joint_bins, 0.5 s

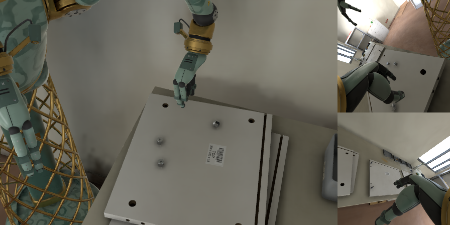R joints 148 3 58 97 110 59 -97, 401 17 280, 0 0 -100, 100 0 0, 81, tips 13 -10 103, 18 89 104, 3 90 105. L joints 136 33 -59 108 -112 66 2, 254 385 94, 11 10 -99, -55 83 2, 20, tips 12 -17 104, 13 -63 105, 5 -37 62. Torso joints 666. Camera 832 38 754, -61 32 -73, 44 90 2

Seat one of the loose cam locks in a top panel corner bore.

128 128 128 128 128 128 128 255 128 128 128 128 128 128 128 128 128 135 161 148 107 160 112 68 66 128 128 128 128 129 128 128 128 128 128
